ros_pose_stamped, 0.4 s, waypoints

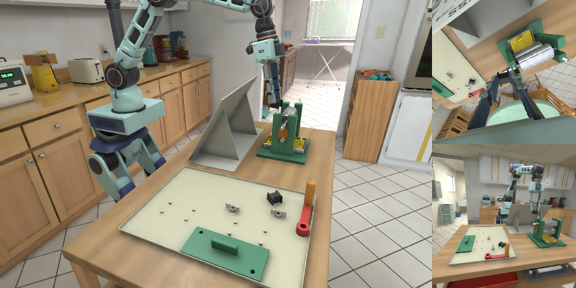R 659 44 251, 22 -6 -97, 22 97 -1, 32. Base. Camera 824 -807 487, -38 81 -44, 91 41 -3
pose: {position: {x: 0.6589, y: 0.0435, z: 0.2510}, orientation: {x: 0.111, y: 0.987, z: -0.017, w: 0.112}}
gripper: {position: 0.0318}
base: {forward: 0.0000, left: 0.0000, turn_left: 0.000}

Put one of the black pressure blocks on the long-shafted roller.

pose: {position: {x: 0.6867, y: 0.2070, z: 0.2488}, orientation: {x: 0.003, y: 0.992, z: -0.006, w: 0.127}}
gripper: {position: 0.0234}
base: {forward: -0.0001, left: -0.0002, turn_left: 0.000}
